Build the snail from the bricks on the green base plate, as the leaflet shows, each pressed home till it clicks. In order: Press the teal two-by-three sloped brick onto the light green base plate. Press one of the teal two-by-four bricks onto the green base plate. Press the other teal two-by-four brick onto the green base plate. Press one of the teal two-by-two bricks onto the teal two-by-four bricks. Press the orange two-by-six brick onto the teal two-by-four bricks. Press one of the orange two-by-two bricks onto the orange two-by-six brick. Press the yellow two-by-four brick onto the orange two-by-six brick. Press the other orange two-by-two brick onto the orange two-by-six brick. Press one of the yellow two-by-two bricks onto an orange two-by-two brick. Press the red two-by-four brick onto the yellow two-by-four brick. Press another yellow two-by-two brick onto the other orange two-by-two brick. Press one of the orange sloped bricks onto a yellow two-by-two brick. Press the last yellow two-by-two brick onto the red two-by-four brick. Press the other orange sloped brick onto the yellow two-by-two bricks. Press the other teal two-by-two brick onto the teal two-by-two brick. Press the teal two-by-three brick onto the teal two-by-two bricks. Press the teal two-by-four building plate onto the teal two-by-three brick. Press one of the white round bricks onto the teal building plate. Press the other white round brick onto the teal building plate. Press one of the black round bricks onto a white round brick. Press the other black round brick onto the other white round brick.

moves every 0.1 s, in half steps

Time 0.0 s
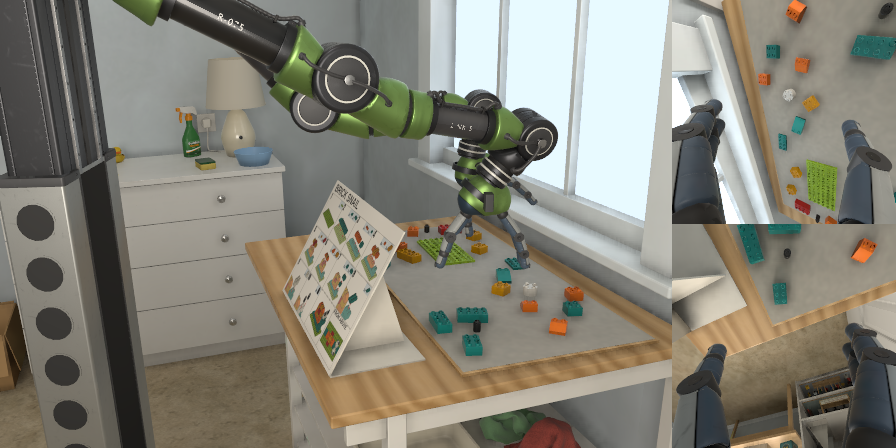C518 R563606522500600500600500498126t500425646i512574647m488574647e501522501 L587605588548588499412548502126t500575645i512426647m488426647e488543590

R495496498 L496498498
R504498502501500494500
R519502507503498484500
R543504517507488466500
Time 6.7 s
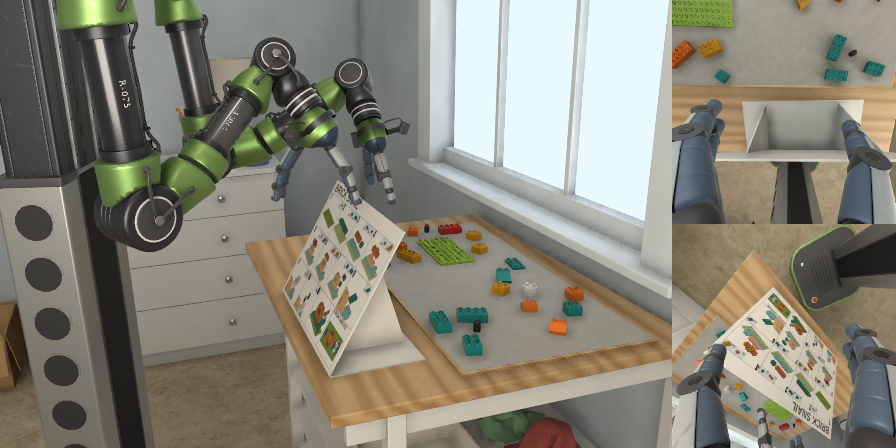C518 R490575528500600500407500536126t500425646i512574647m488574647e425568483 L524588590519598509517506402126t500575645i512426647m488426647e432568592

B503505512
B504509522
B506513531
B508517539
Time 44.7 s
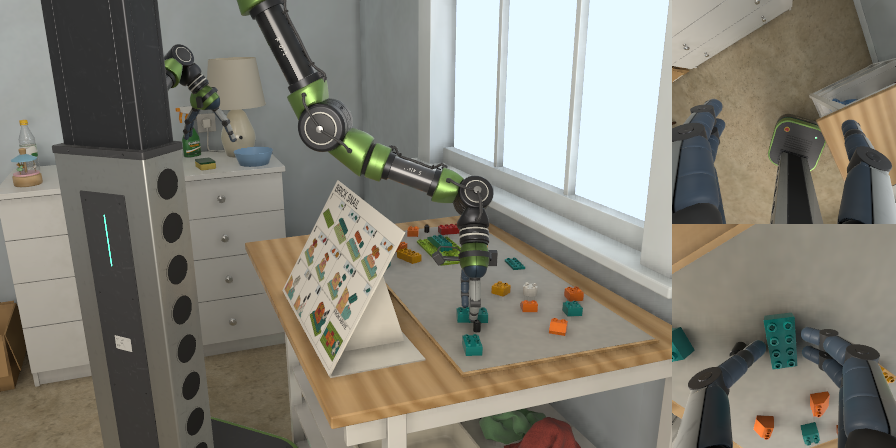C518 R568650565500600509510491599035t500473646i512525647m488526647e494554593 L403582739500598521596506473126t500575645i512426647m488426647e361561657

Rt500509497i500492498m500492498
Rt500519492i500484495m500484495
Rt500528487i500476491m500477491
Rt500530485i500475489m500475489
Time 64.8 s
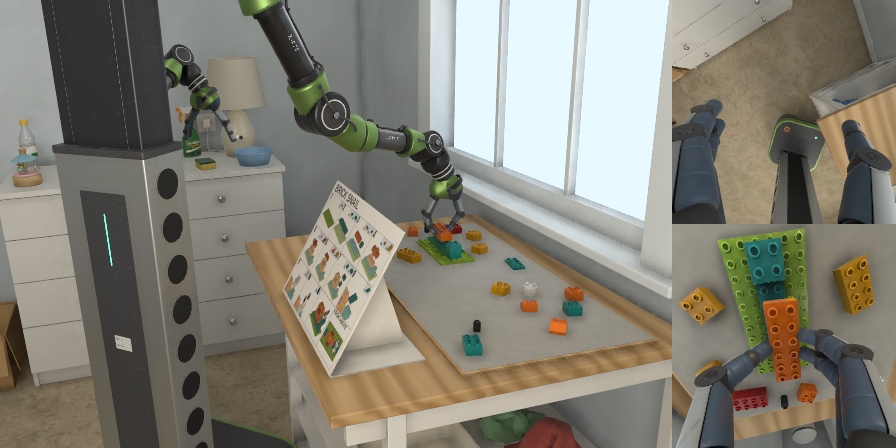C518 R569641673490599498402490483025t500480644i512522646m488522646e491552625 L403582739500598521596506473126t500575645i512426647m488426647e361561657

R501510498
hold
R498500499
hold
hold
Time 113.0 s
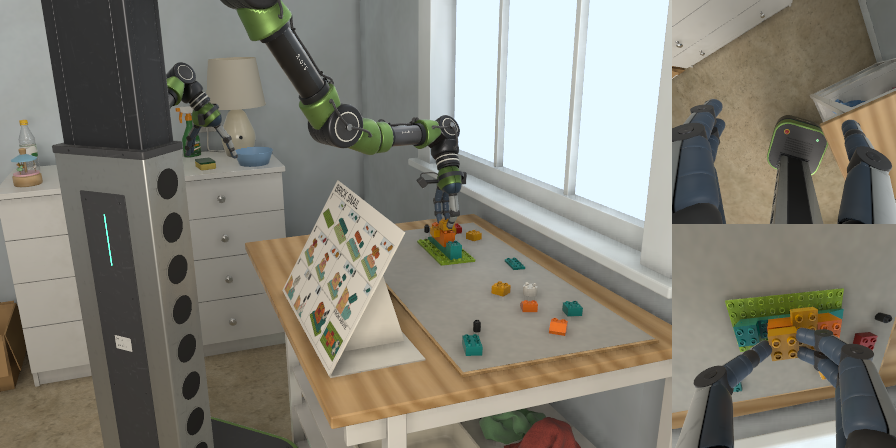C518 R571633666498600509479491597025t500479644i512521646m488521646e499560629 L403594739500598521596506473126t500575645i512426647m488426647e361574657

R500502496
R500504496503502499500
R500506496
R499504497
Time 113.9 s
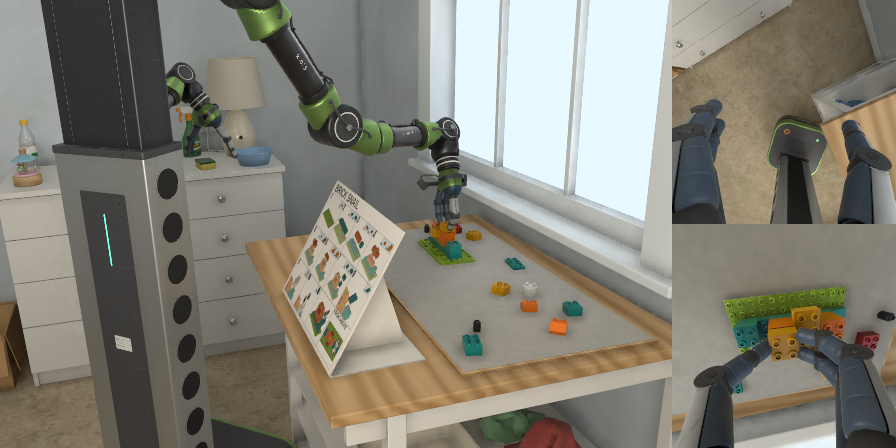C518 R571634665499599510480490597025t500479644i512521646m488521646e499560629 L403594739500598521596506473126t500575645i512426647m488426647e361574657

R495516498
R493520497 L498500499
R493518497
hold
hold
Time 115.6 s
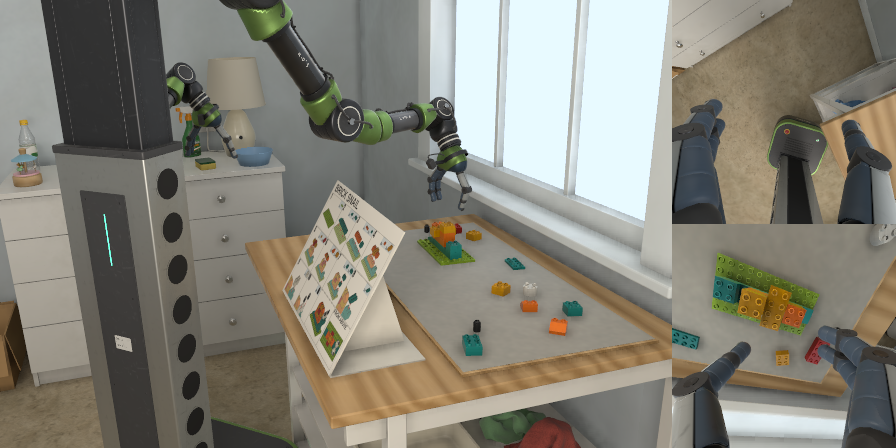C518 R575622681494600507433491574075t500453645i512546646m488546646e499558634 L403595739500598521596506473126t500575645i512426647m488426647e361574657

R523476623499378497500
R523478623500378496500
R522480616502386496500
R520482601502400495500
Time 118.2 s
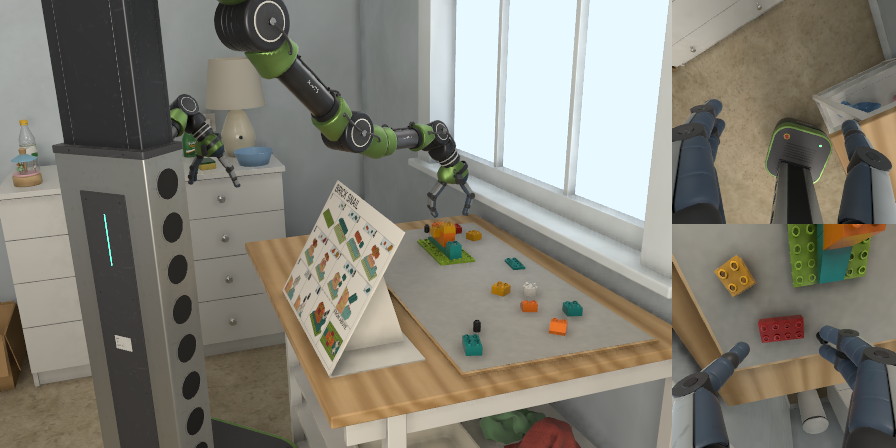C518 R581641710494600499401494484077t500453645i512547646m488547646e506568648 L403618739500598521596506473126t500575645i512426647m488426647e361596656

hold
hold
hold
R496502498
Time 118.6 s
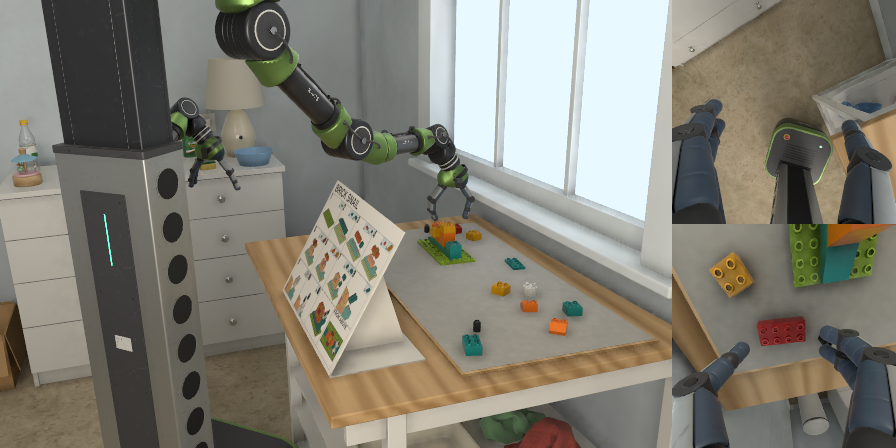C518 R581643710494600499401494484077t500453645i512547646m488547646e506572648 L403619739500598521596506473126t500575645i512426647m488426647e361599657

R496520498
R496540500
R498546499
R498538499t500505500i500495500m500495500
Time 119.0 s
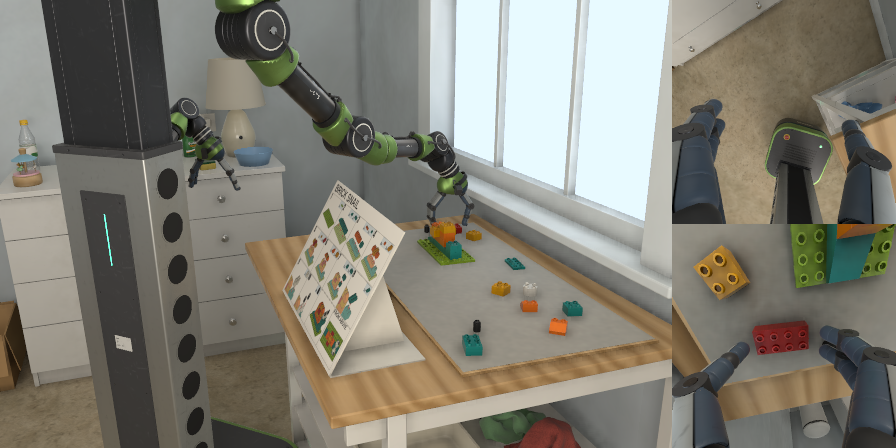C518 R580649710494600499401494484077t500453645i512547646m488547646e506570649 L403620739500598521596506473126t500575645i512426647m488426647e361599657

R498522499t500512500i500487500m500487500
Rt500509500i500493500m500493500
Rt500502500i500498500m500498500
Rt500507499i500495500m500495500
Rt500521496i500483498m500483498
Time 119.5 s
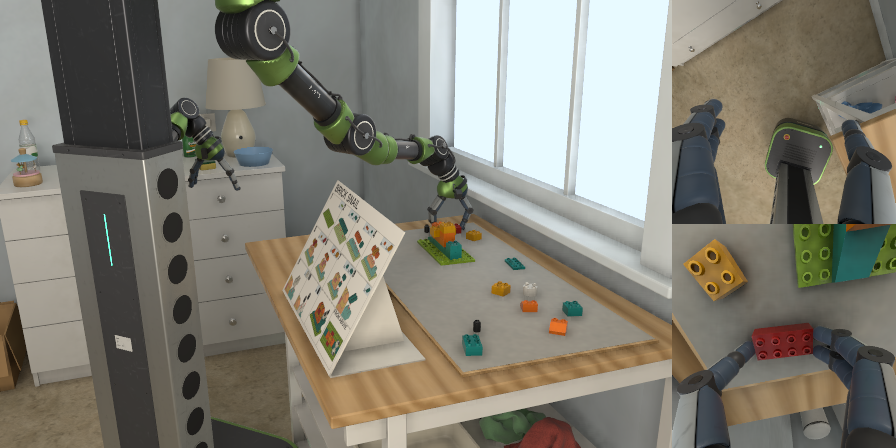C518 R580651710494600499401494484061t500461645i512539646m488539646e507569650 L403620739500598521596506473126t500575645i512426647m488426647e361599657

Rt500534490i500474495m500474495
Rt500535488i500472493m500472493
Rt500533489
Rt500530491i500474494m500474494
R499498497t500528492i500476495m500475495
Rt500527493i500477495m500476495
Rt500526493m500477495
Ri500478496m500478496
Rt500525494
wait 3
Rt500524494i500479496
hold
hold
R499496497 L498496499
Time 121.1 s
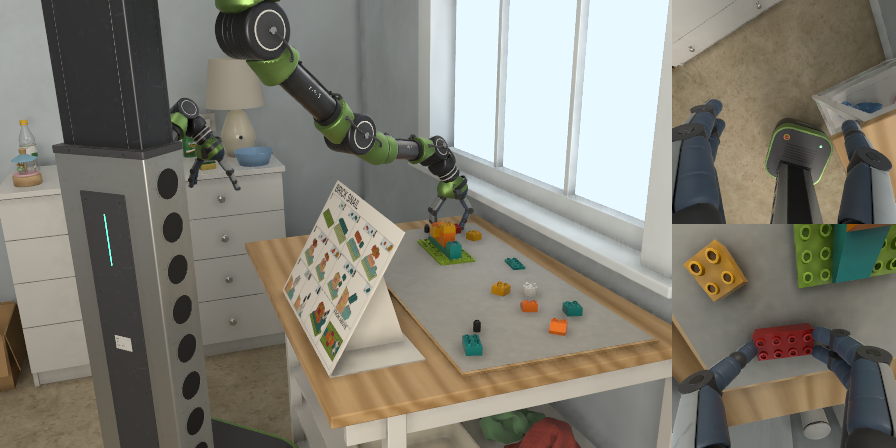C518 R580651710494600499401494484057t500463645i512538646m488538646e507569650 L403620739500598521596506473126t500575645i512426647m488426647e361599657

R499486497e503482503 L498488499e501488503
R499472497e503468503 L498472499e501472503
R498454499e503452503 L498456499e501456503
R496442498e499448502 L499444497e502448505
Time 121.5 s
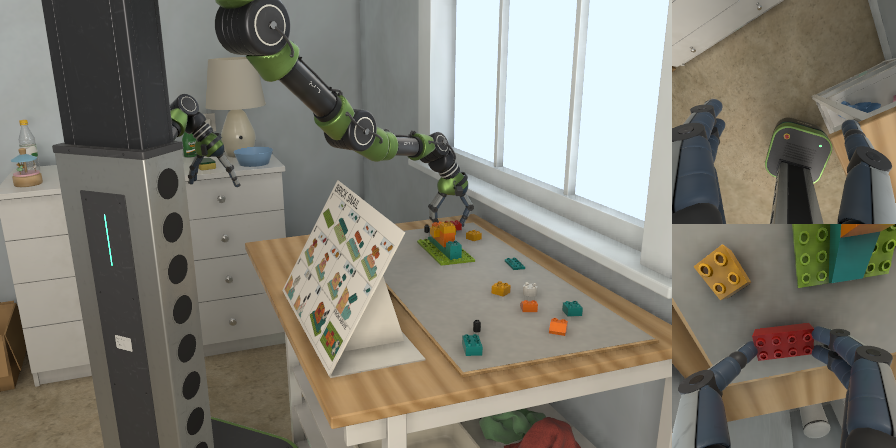C518 R581647710494600499401494484057t500463645i512538646m488538646e507565649 L403616739500598521596506473126t500575645i512426647m488426647e361596657

R496432498e498448499 L499434497e503446508
R497436497e499446502 L498436499e502446505
R499440497e501444503 L498442499e502446505
R499444497e503442503 L498446499e501446503
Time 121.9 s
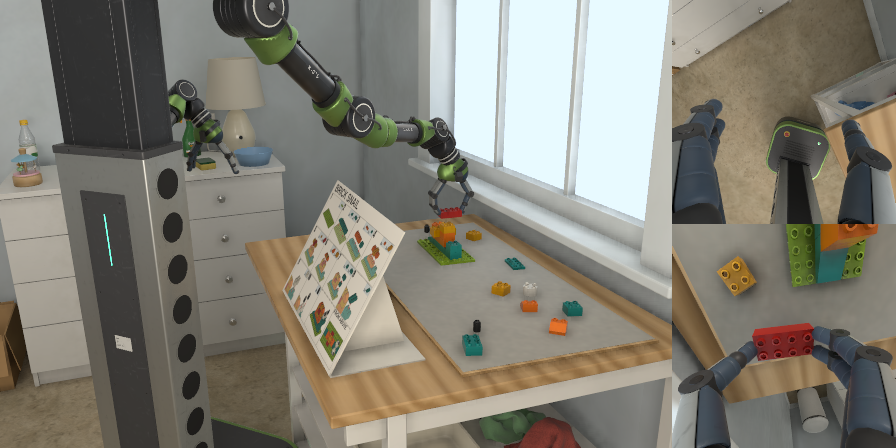C518 R581637710494600499401494484057t500463645i512538646m488538646e507557649 L403606739500598521596506473126t500575645i512426647m488426647e361587657

R498444499e503442503 L498446499e501446503
R496444498e501442503 L498446499e501446503
R496444498e503442503 L496446498e501446503
R496444498e501442503 L496446498e501446503
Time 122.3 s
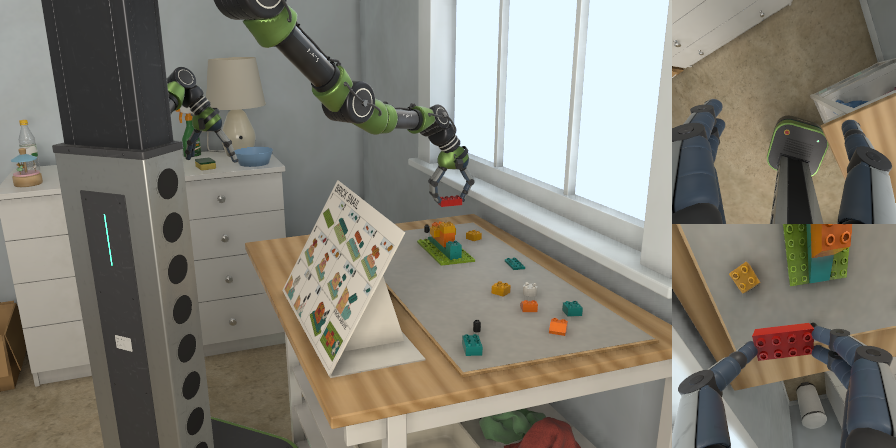C518 R581628710494600499401494484057t500463645i512538646m488538646e507548649 L403597739500598521596506473126t500575645i512426647m488426647e361578657

R498442499e503442503 L499444497e501446503
R498444499e503442503 L499446497e501446503
R499446497e503442503 L499446497e501446503
R497448497e503440503 L498450499e500446500
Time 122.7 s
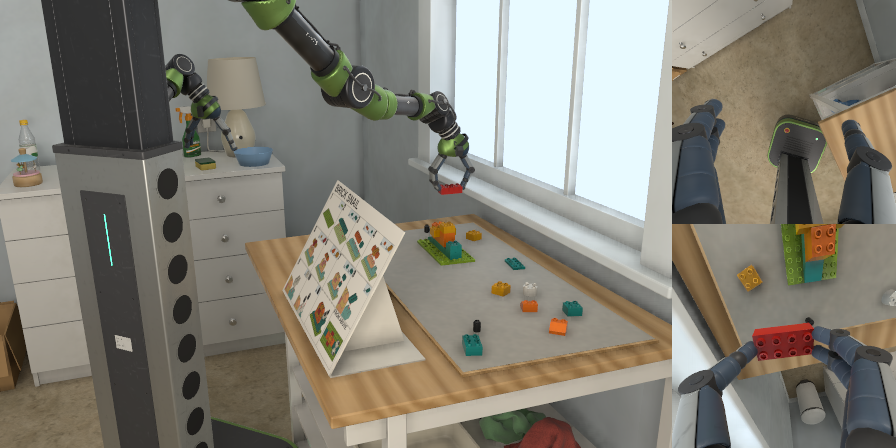C518 R581619710494600499401494484057t500463645i512538646m488538646e507539649 L403588739500598521596506473126t500575645i512426647m488426647e361569657

R497456497e506434507 L498458499e499446497
R496468498e506448507 L498472499e499458497
R498484499
hold
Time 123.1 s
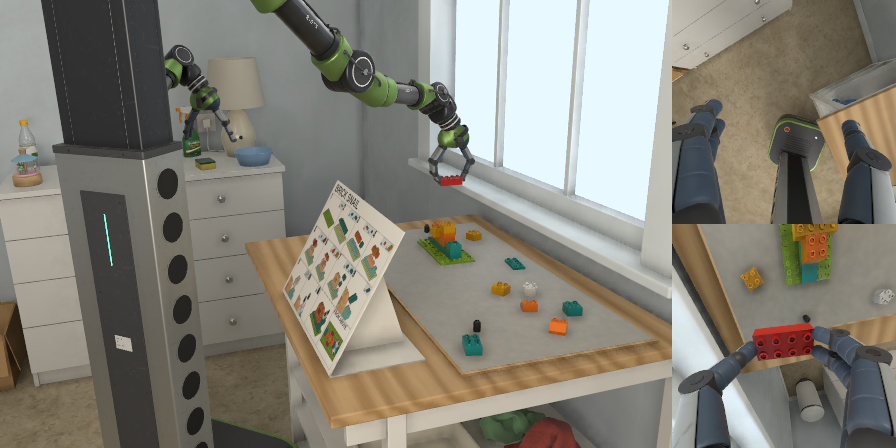C518 R581614710494600499401494484057t500463645i512538646m488538646e507531650 L403582739500598521596506473126t500575645i512426647m488426647e361561656

hold
hold
hold
hold
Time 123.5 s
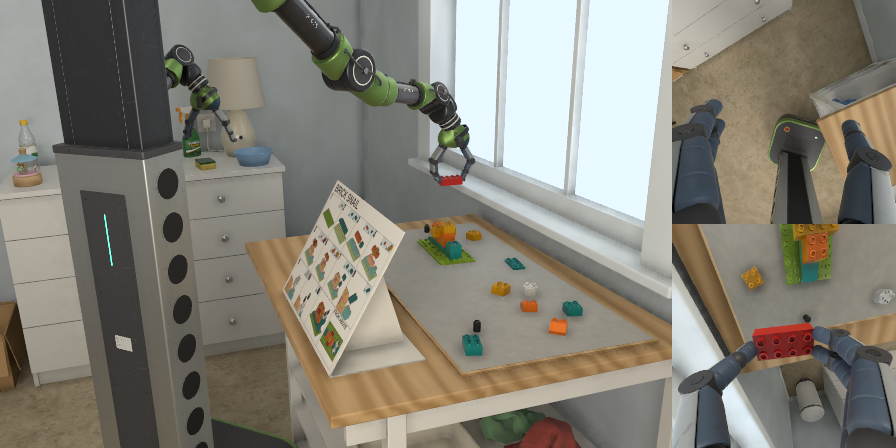C518 R581614710494600499401494484057t500463645i512538646m488538646e508531650 L403582739500598521596506473126t500575645i512426647m488426647e361561656

R494500484
R488506468
R478518433500498500500
R470526403500496500500
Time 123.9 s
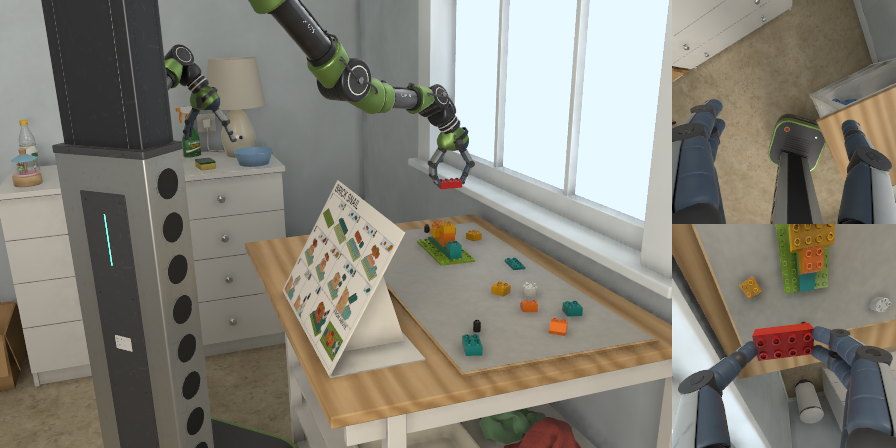C518 R579615704494600499401494484057t500463645i512538646m488538646e505536645 L403582739500598521596506473126t500575645i512426647m488426647e361561656

R461536374
R459540364500496500500
R460544372500496500500
R466546388500496500500
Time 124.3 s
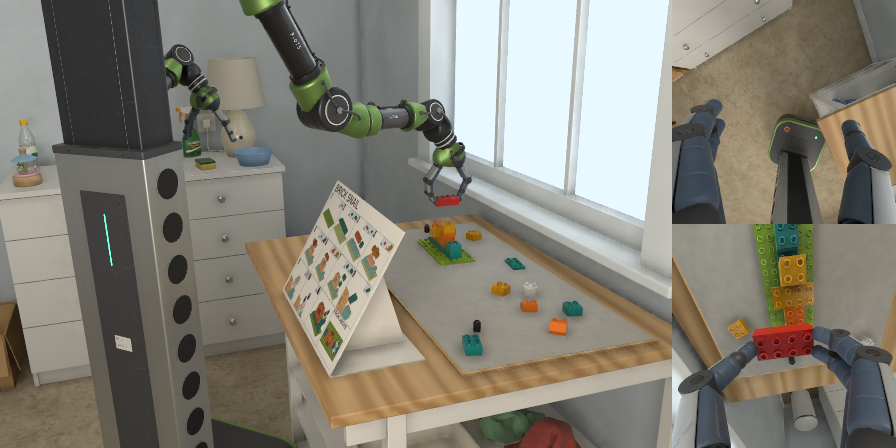C518 R573622682494600499402494481057t500463645i512538646m488538646e493550629 L403582738500598521596506473126t500575645i512426647m488426647e361561656

R474540418
R481532445498498499500
R490524473
R495518487
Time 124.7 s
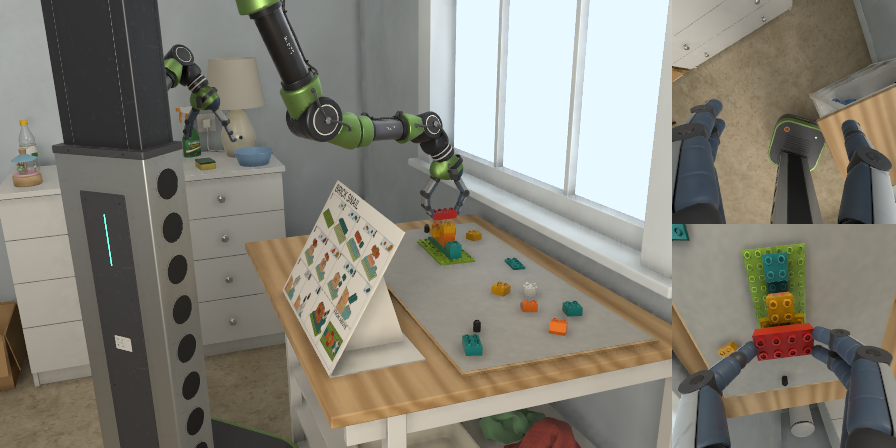C518 R570628674494600499402494480057t500463645i512538646m488538646e487554622 L403582739500598521596506473126t500575645i512426647m488426647e361561657

R498512495
hold
hold
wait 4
R497498503502500501500
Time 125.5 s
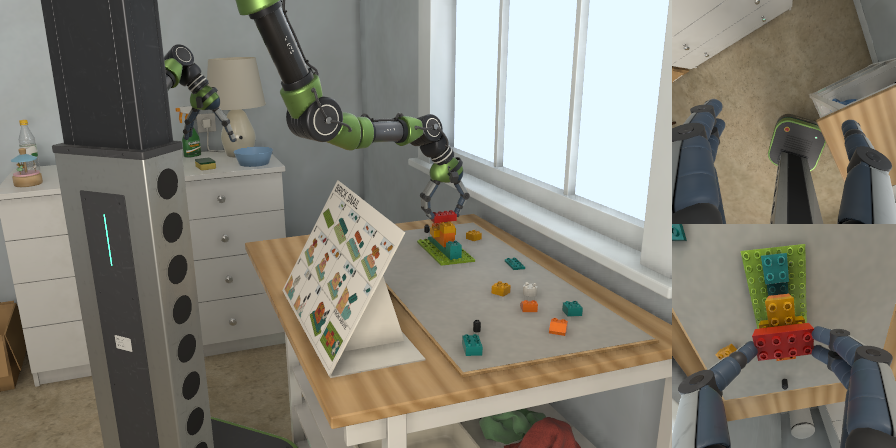C518 R570629673494600499402494480057t500463645i512538646m488538646e487554622 L403582739500598521596506473126t500575645i512426647m488426647e361561657

R498500505501500503500
R498508505
R499514502
R498518499
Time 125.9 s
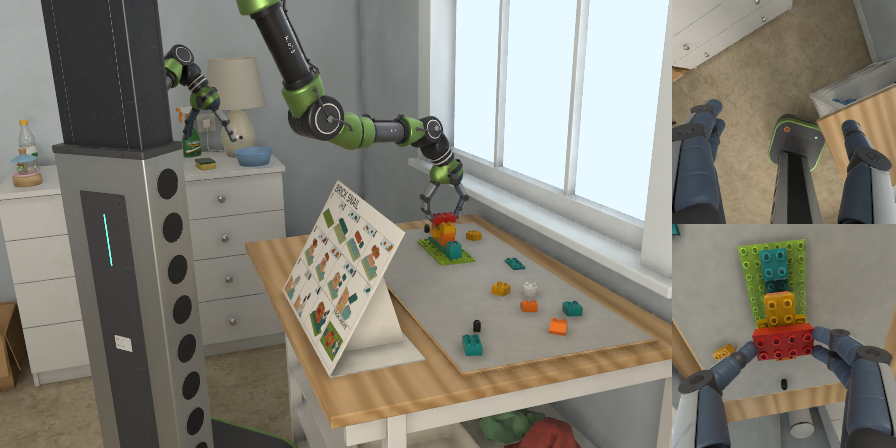C518 R570631674493600499402493480057t500463645i512538646m488538646e488554622 L403582739500598521596506473126t500575645i512426647m488426647e361561657

R500518496
R498516495
R498510495
R499506497
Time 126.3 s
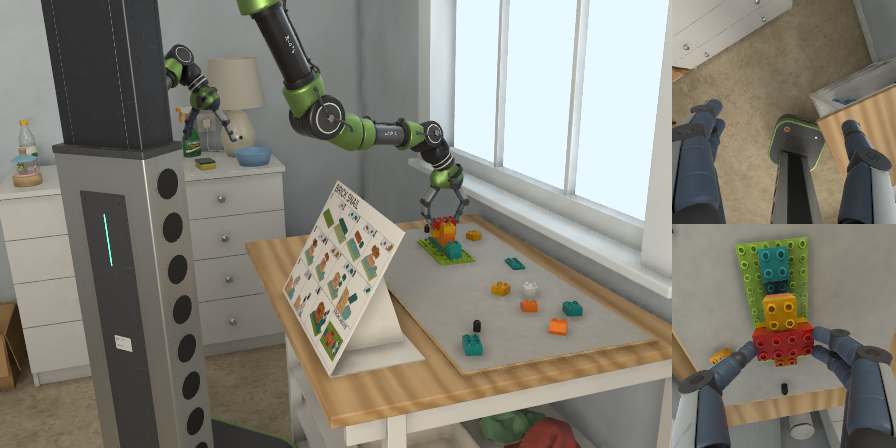C518 R570634674493600499402493480057t500463645i512538646m488538646e488554623 L403582739500598521596506473126t500575645i512426647m488426647e361561657

R500502500
R498502499
R496504498
R495508498
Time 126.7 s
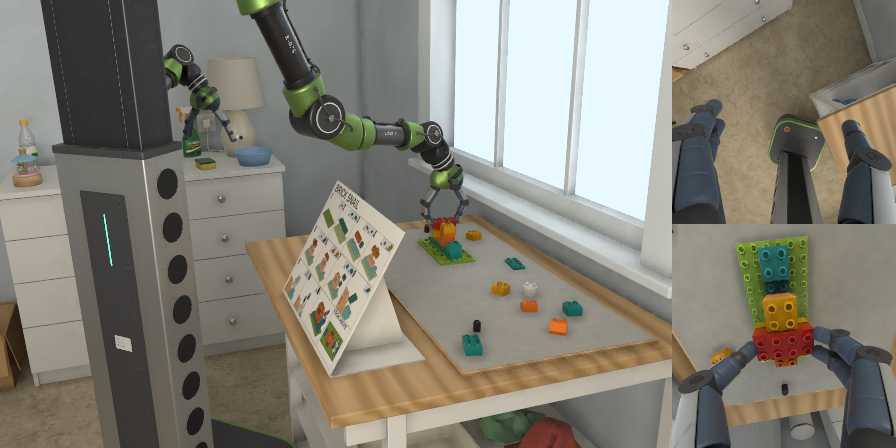C518 R570634674493600499402493480057t500463645i512538646m488538646e489554623 L403582739500598521596506473126t500575645i512426647m488426647e361561657

R495516496
R494524495
R494532493
hold
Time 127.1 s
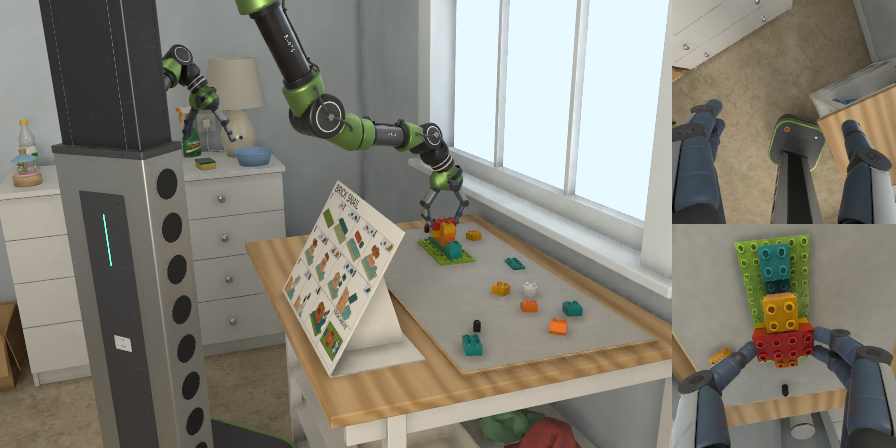C518 R570635674494600499402494480057t500463644i512538646m488538646e489553623 L403582738500598521596506473126t500575645i512426647m488426647e361561657

R494530493t500525494m500479496
hold
hold
hold
R495510496t500513498i500489499m500489499
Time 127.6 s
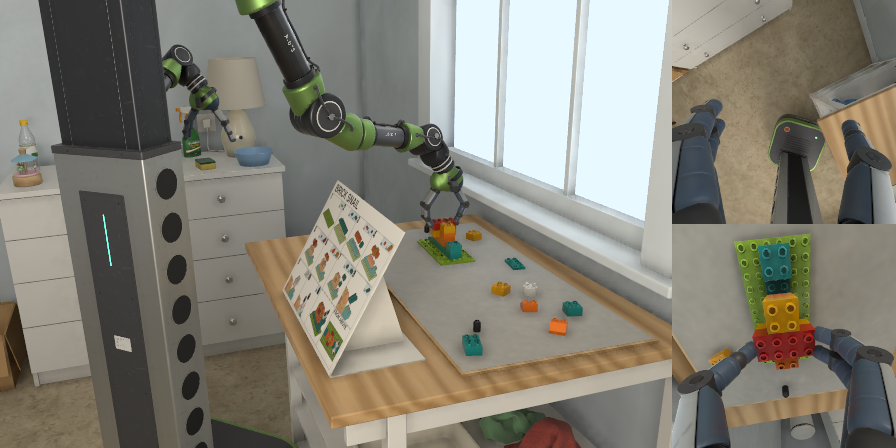C518 R570635674494600500402494480057t500464644i512538646m488538646e490553623 L403582739500598521596506473126t500575645i512426647m488426647e361561657

R496498498t500499500i500499500m500499500
R496494498t500498500i500501500m500501500
R498490499t500498500i500503500m500503500
R499466497t500497500i500504500m500504500
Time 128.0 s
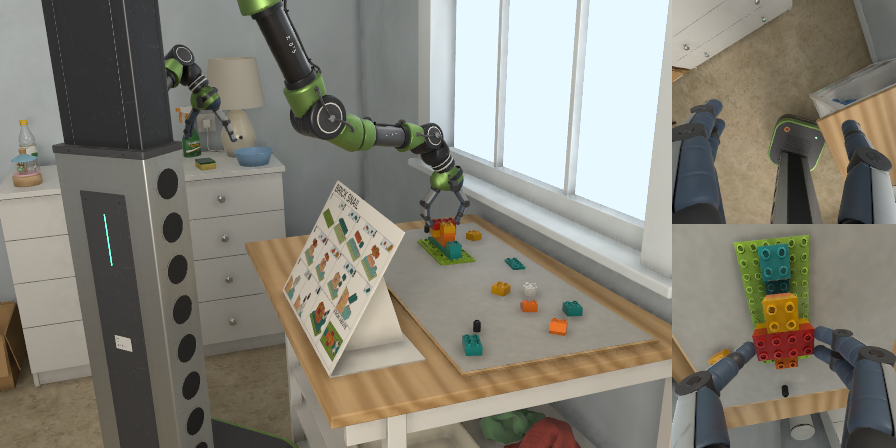C518 R570635674493600499402493480063t500461644i512541646m488541646e489554623 L403582739500598521596506473126t500575645i512426647m488426647e361561657

R498444499500498500500t500501500i500501500m500501500
R505434504498496499500t500497500i500501500m500501500
R515438516495490498500t500497501
R539430535486482496500
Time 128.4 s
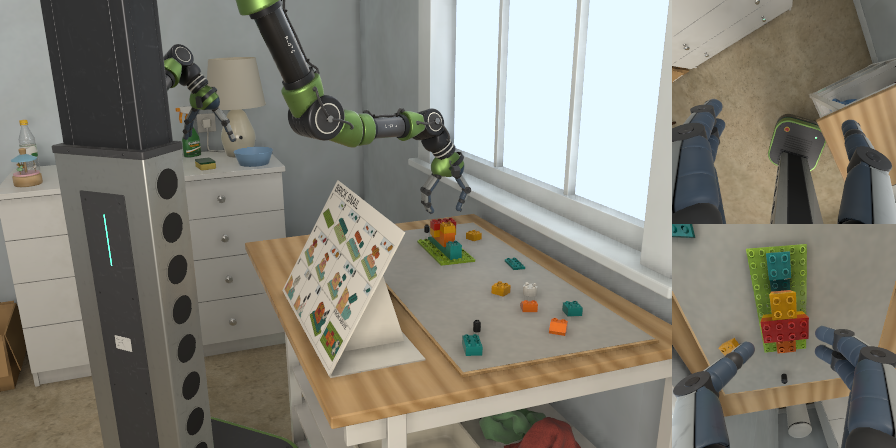C518 R572625675494600497403494477067t500458645i512542646m488542646e488554622 L403582738500598521596506473126t500575645i512426647m488426647e361561657

R559418553479474493500
R576406570472466489500
R582402575471462487500
R580406574471462487500
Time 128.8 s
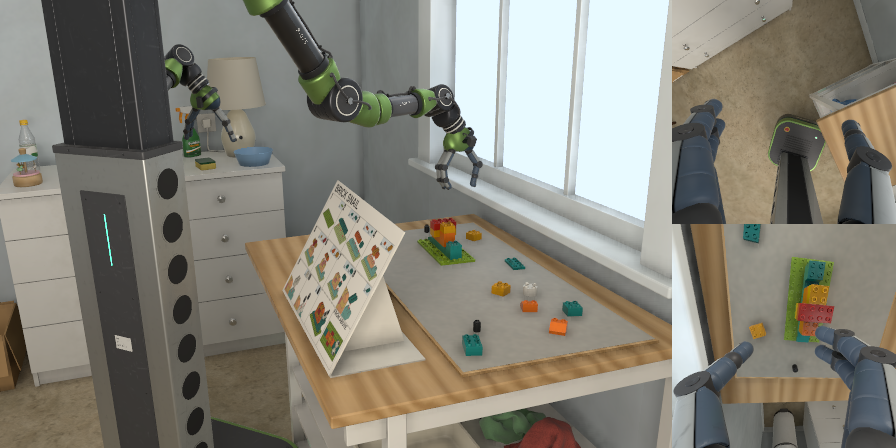C518 R585610686502598481409494460068t500457645i512542646m488542646e499546633 L403582739500598521596506473126t500575645i512426647m488426647e361561657

R571416566475466487500
R553436548481474489500
R535454534489482491500
R518474517494490495500
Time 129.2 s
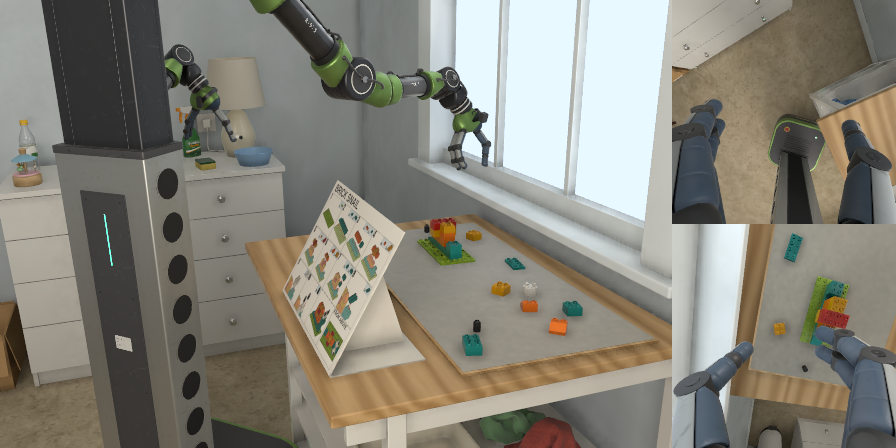C518 R594600694511595472415494447068t500457645i512542646m488542646e507535644 L403582739500598521596506473126t500575645i512426647m488426647e361561656

hold
hold
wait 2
R497502497 L496502498
R497510497e502510501 L496510498e501512503
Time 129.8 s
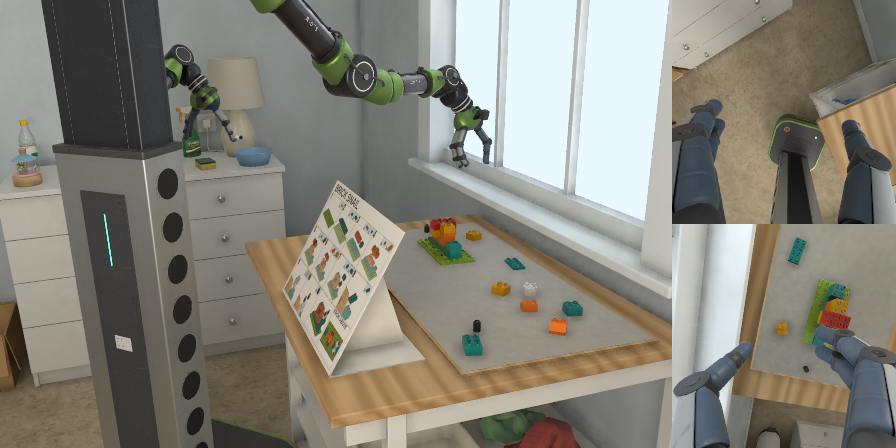C518 R594599695512595471416495446068t500457645i512542646m488542646e508534645 L403582739500598521596506473126t500575645i512426647m488426647e361561656

R497522497e501524503 L496522498e501524503
R496536498e501538503 L498538499e502540505
R498548499e503546503 L498550499e501548503
R498562499e503548503 L498564499e500554500
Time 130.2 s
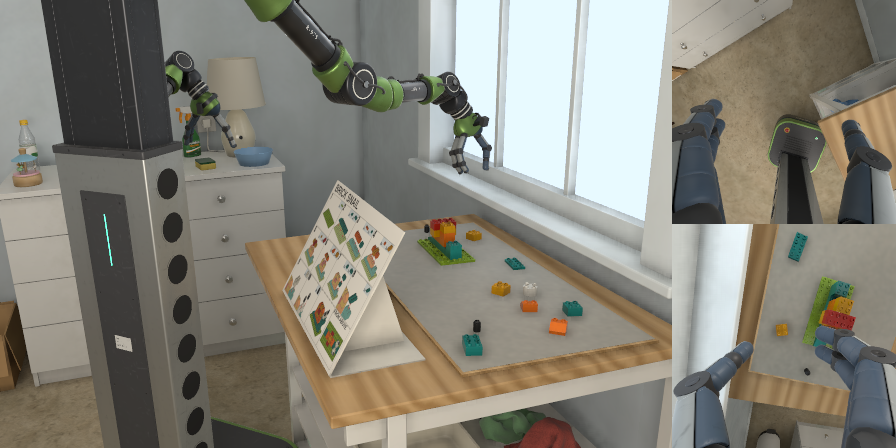C518 R594605695512595471416494447068t500457645i512542646m488542646e508539645 L403588739500598521596506473126t500575645i512426647m488426647e361567656

R498562499e503550503 L498564499e499556497
R498558499e503550503 L499560497e500554500
R498552499e501550503 L499554497e501554503
R496552498e501552503 L498554499e501554503
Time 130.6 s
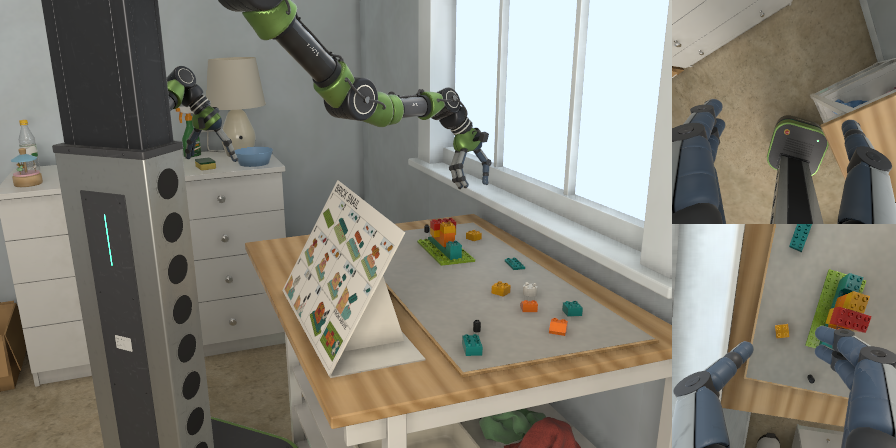C518 R594615695512595471416494447068t500457645i512542646m488542646e508548645 L403598739500598521596506473126t500575645i512426647m488426647e361576656

R496552498e501552503 L498554499e501554503
R496554498e501552503 L498554499e501554503
R498552499e503550503 L498552499e501554503
R498552499e503550503 L498552499e501554503
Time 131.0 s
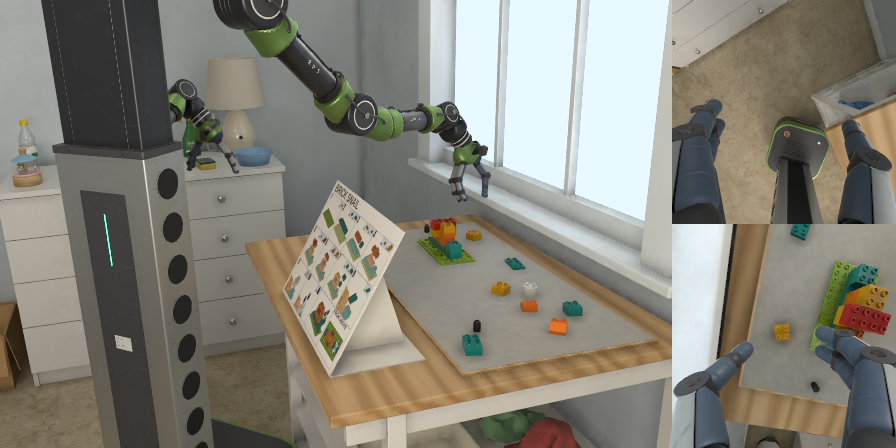C518 R594625695512595471416494447068t500457645i512542646m488542646e508557645 L403607739500598521596506473126t500575645i512426647m488426647e361585656

R499550497e501550503 L498552499e501554503
R499550497e501552503 L498552499e501554503
R499550497e501552503 L498552499e501554503
R498550499e501552503 L498552499e501554503
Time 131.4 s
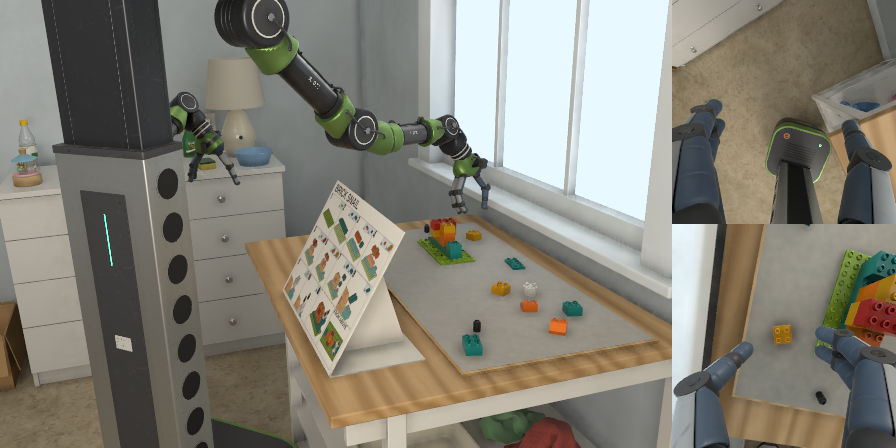C518 R594634695512595471416495447068t500457645i512542646m488542646e508566645 L403616739500598521596506473126t500575645i512426647m488426647e361594656

R498550499e501552503 L498552499e501554503
R498546499e499554502 L496548498e502554505
R496536498e500552500 L496538498e503550508
R496522498e500536500 L498522499e501536507
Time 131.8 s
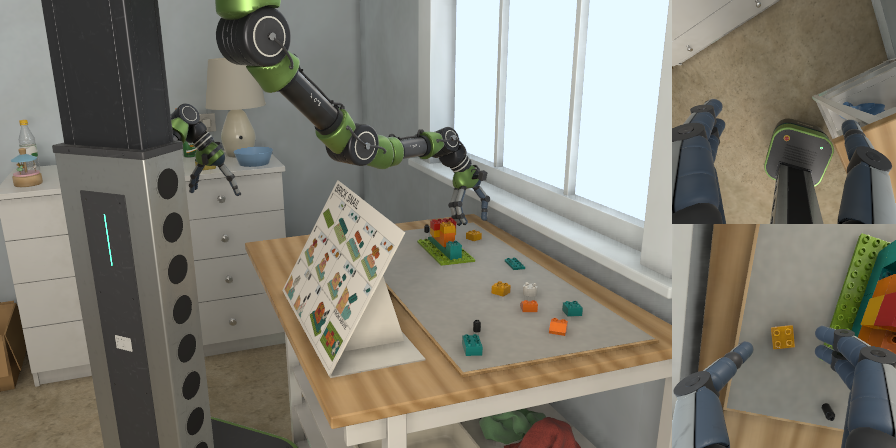C518 R594641695512595471416495447068t500457645i512542646m488542646e508575645 L403624739500598521596506473126t500575645i512426647m488426647e361603656

L499510497
hold
hold
hold
hold
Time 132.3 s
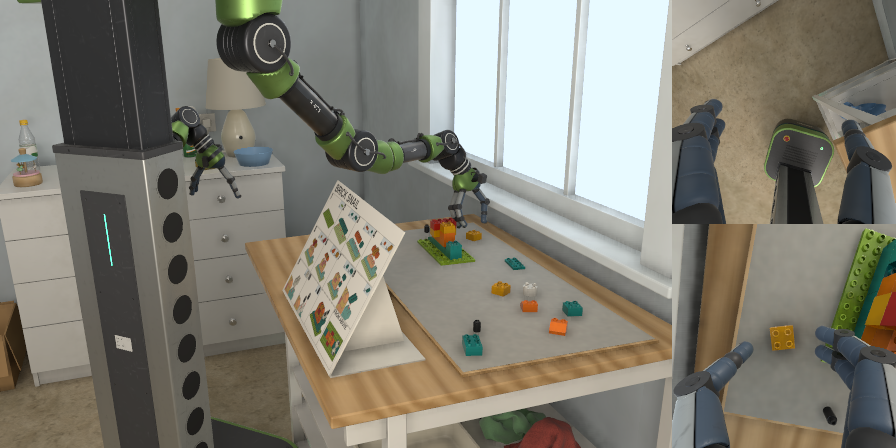C518 R594643695512595471416495447068t500457645i512542646m488542646e508578645 L403626738500598521596506473126t500575645i512426647m488426647e361605657

R498504499t500509501i500491501m500491501
R496508498501502498500t500504500i500497500m500497500
R496510498t500515498i500489499m500489499
R496510498t500505500i500495500m500495500
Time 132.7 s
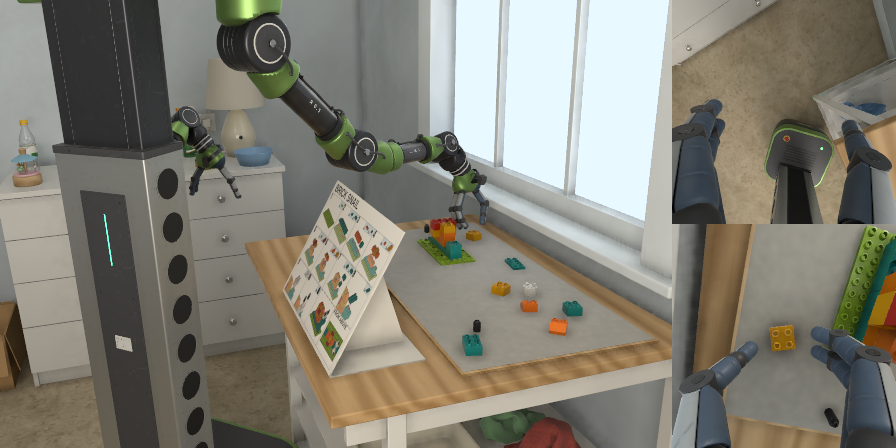C518 R594644695512595471415495447055t500464645i512536646m488536646e508578645 L403626738500598521596506473126t500575645i512426647m488426647e361605656

R496508498500500500500t500504500i500495500m500495500
R498508499t500504500i500497500m500497500
R499514497t500517496i500488498m500488498
R497522497t500503500i500497500m500497500
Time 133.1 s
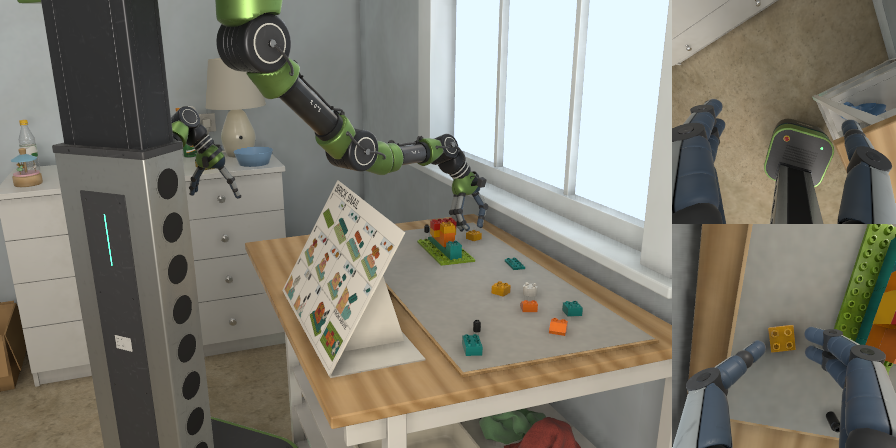C518 R594646695512595471415495447037t500474644i512529646m488529646e508578645 L403626738500598521596506473126t500575645i512426647m488426647e361605656

R497528497t500495501i500501501m500501501
R498526499t500499502i500499501m500499501
R498518499i500496501m500496501
R498510499t500504500
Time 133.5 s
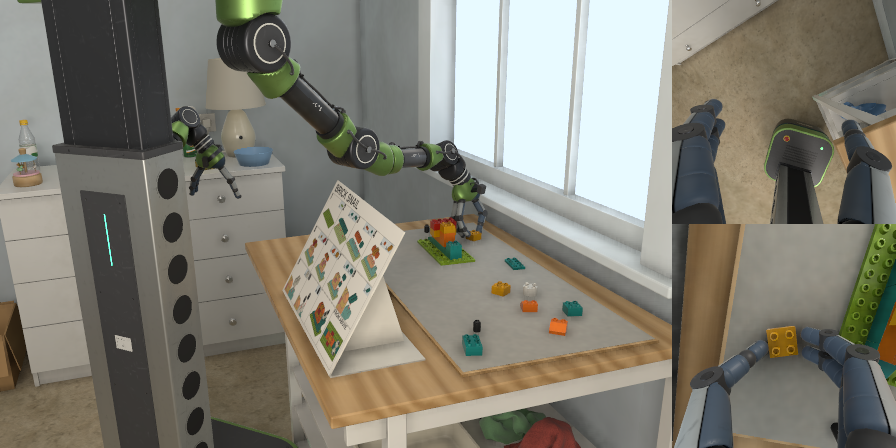C518 R594651695512595471415495447033t500475645i512526647m488526647e509576646 L403626738500598521596506473126t500575645i512426647m488426647e361605656

Rt500504500i500495500m500495500
Rt500501500i500499500m500499500
R498498499t500512496i500490497m500490497
Rt500524490i500481493m500481493
Rt500527487i500478491m500477491
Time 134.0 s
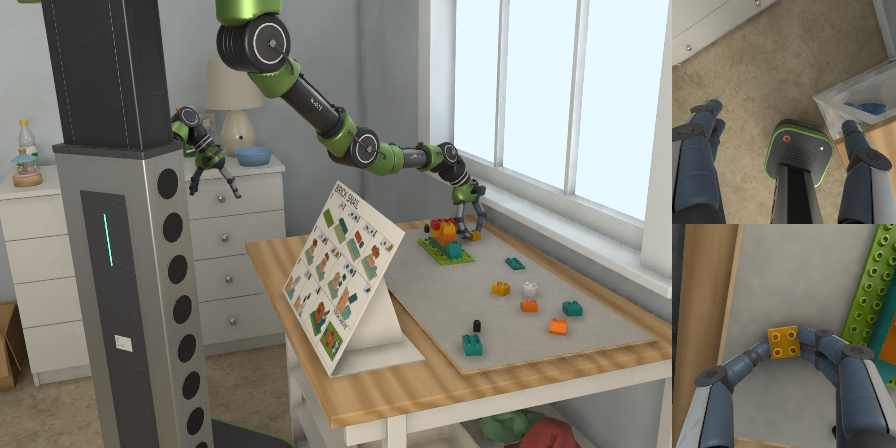C518 R594652695512595471415495447027t500478645i512522646m488523646e509576646 L403626738500598521596506473126t500575645i512426647m488426647e361605656

Rt500525488i500479492m500479492
Rt500524489
Rt500523490
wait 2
R498494499 L498496499
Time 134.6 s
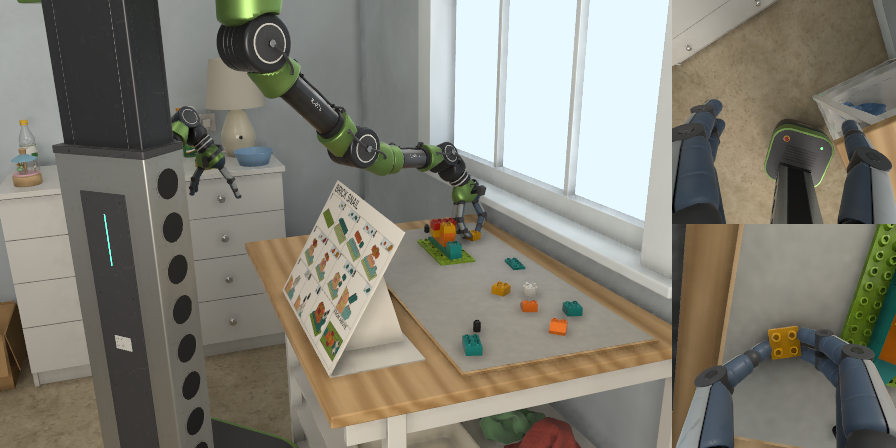C518 R594652695512595471415495447025t500480644i512522646m488522646e509576646 L403626738500598521596506473126t500575645i512426647m488426647e361605656

R498486499e501484503 L498488499e501488503
R498472499e503470503 L498472499e501472503
R497456497e501454503 L498456499e501458503
R497440497e500448500 L498444499e502448505
